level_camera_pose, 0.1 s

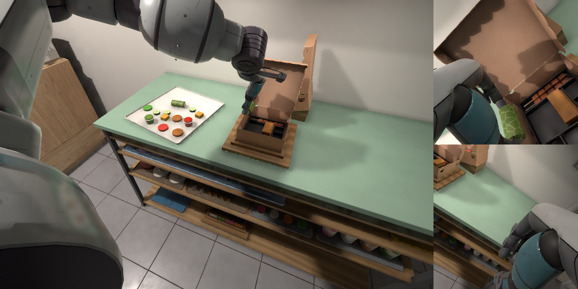R 433 248 8, 0 100 0, 37 -1 93, 22, tips 21 36 153, 30 80 154, 6 79 154. L 121 390 623, -13 99 7, -43 1 -90, 38, tips 21 -16 153, 21 -95 155, 9 -55 80. Base. Head 44 44. Camera 540, 0 69 72, 100 0 0
R608562252500600500537499593022t500500500i500500500m500500500 L530597406487599507457501410038t500500500i500500500m500500500 B500500500 E500500

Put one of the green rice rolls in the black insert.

R608562252500600501537499593022 L536599407487599506458500409023t500492500i501507499
